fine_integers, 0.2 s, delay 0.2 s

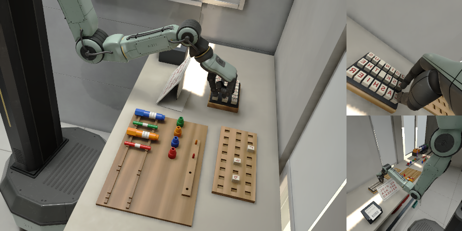R 654 122 64, 9 1 -100, 99 13 9, 2, tips 19 41 148, 21 71 150, 8 53 90, -13 48 79. Base. Camera 767 -869 805, -20 72 -67, 93 36 11
65372,12153,6379,20314,23182,1036,151,1918,4143,14793,2132,7147,15030,778,5260,8953,-1320,4826,7938,0,0,0

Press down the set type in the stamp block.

65503,12215,7353,20791,23715,-156,331,1931,4016,14881,2137,7181,14991,777,5245,8976,-1319,4829,7940,5,0,4
